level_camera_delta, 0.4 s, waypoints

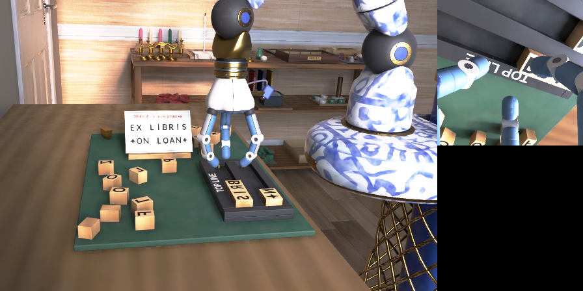R 31 296 823, 2 100 -6, 11 -7 -99, 45, tips 0 -31 147, 26 15 147, -26 15 146. Base. Camera 377, 1 32 95, 100 -5 0

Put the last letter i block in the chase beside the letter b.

R446464599502539500501t500500500i500500500m500500500 B500500500
